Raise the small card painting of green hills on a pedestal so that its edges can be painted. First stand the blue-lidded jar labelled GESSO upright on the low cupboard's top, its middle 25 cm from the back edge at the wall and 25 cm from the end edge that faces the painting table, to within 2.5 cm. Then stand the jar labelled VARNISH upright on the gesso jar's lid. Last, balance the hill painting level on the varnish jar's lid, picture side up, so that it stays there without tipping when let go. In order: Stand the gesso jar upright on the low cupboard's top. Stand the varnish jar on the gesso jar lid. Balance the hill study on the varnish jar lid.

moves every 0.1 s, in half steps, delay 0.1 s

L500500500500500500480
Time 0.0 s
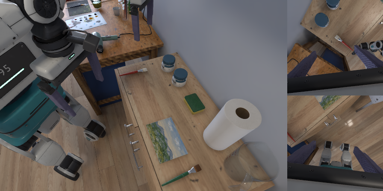C556 R455596315500600500457500410128e411539255 L498607413500600500457500410128e433545450

L500510498499502496500
L501528496498502492500
L505554493497504484500
L508580490495508474500e469552539
L520590486492504469500e465540531
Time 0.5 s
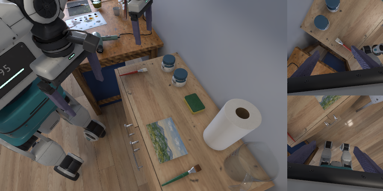C556 R455596315500600500457500410128e411539255 L499616412509600498455503411108e431550454

L539584488490496471500e479526518
L562572496489488476500e503524507
L587560506488480478500
L596552512486474478500
L596548512488472480500
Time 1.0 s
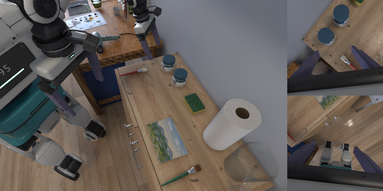C556 R455596315500600500457500410128e411539255 L515636411534594491465504406108e429560458

L582538511491476483500
L558526507493484487500
L534514506497490493500
hold
hold
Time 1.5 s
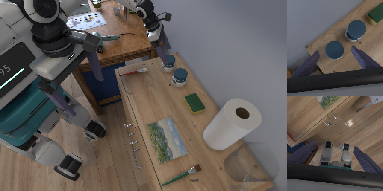C556 R455596315500600500457500410128e411539255 L531644413545589491480500402108e436573458

hold
L500502502
L504516499
L510532498
L514552497
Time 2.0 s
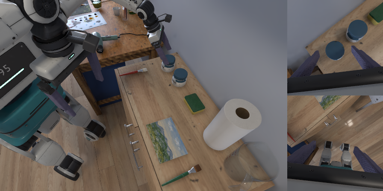C556 R455596315500600500457500410128e411539255 L531646413545589491481500402108e437575458

L518566497
L518566497
L518558497
L512540498
L506524499
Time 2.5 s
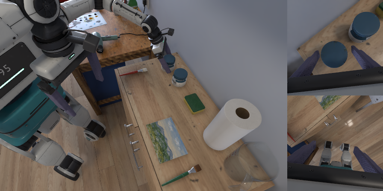C556 R455596315500600500457500410128e411539255 L536662412545589491480500402108e441588455

hold
L500502500
hold
L500500500
L500500500500500500460
L500500500500500500460
L500500500500500500460
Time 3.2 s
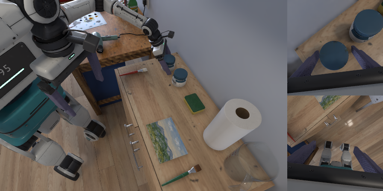C556 R455596315500600500457500410128e411539255 L536664412546589491481500402108e442590455

L500500500500500500461
hold
hold
L500498498
L497486496500504500500
L492474489500510500500
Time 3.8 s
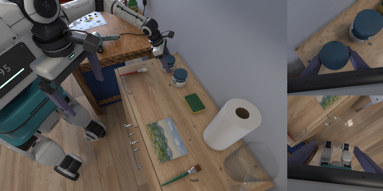C556 R455596315500600500457500410128e411539255 L536664412545589491480500402075e442590455

L483460475500516498500
L473456454500522500500
L463470434498524500500
L457486417498524500500
L455496407500526500500
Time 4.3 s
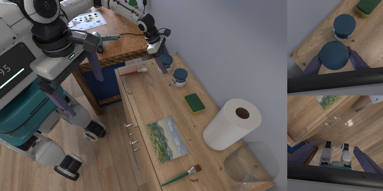C556 R455596315500600500457500410128e411539255 L529656400543588483463500407075e440585456

L459498402500528500500
L464500399498530500500
L469502402498528500500
L472512418500522500500
L477522435500518500500
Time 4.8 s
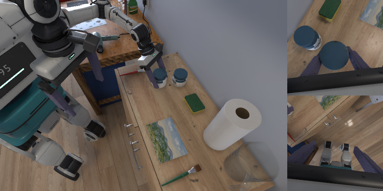C556 R455596315500600500457500410128e411539255 L519656374537589472440500420075e445598451

L486524460
L495520483
L497512494
hold
hold
